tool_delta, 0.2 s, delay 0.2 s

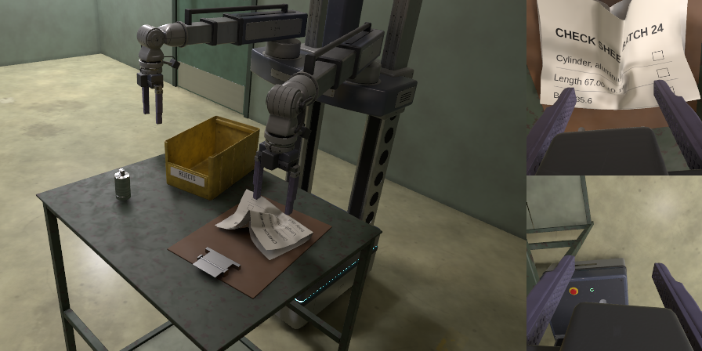R -299 551 1368, 0 100 0, -60 0 80, 80. L 69 551 906, -1 100 0, -79 -1 62, 80. Camera 623, 4 47 88, 100 -9 0

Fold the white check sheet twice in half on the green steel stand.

R500500500 L484500500
